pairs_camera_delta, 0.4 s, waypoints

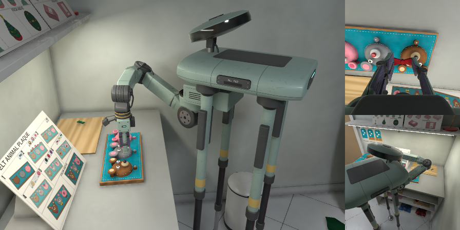R -205 136 1210, -1 90 44, 20 43 -88, 43. Base. Camera 752, 1 -90 -43

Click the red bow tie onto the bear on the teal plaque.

position x=+45 y=+38 z=-19 rotation rx=-0.5 ry=+3.5 rz=+1.2 grip=-10 | base forward=+0 left=+0 turn_left=+0.0
